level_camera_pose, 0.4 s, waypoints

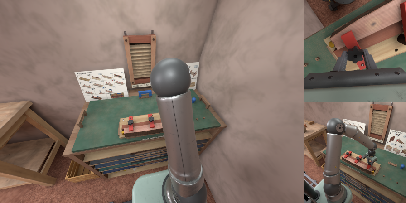R 141 597 475, 0 100 0, -98 0 19, 39. Base. Camera 718, 0 69 72, 100 0 0
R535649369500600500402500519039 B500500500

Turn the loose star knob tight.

R535649369500600500402500519054
